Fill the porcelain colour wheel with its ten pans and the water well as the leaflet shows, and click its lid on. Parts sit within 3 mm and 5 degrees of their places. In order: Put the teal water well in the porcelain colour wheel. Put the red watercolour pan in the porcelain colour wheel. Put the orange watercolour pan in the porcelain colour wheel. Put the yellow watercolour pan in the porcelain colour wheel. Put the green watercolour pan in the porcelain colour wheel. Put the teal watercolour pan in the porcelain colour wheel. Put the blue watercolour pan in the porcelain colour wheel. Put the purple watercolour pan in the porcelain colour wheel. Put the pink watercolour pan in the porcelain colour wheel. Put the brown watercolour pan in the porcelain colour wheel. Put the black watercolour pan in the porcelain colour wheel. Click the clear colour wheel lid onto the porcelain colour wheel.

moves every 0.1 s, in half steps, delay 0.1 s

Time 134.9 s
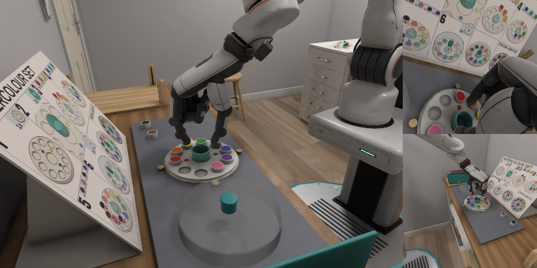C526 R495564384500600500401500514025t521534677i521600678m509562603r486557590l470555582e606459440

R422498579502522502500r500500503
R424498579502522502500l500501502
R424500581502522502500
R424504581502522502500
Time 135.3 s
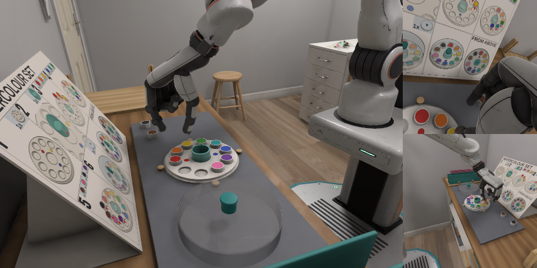C526 R479564401501600500404501530025t521534677i522599678m509562605r486557593l470555584e597462440

R431514572502518502500
R444528559502516504500
R464532539502512504500
R484526517
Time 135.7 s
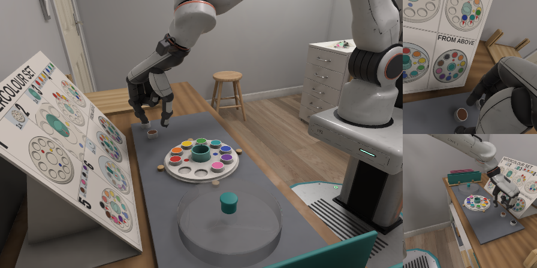C526 R464567416501600500410501543025t521534677i522599678m509562605r486557593l469556585e586467440

R498516504
hold
hold
hold
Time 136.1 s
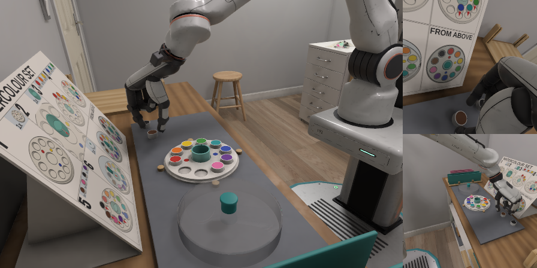C526 R462572418500600500411500545025t521534677i522599678m509562605r486557593l469556585e583468440

hold
hold
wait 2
R502510500t500505500i500494500
R502520500
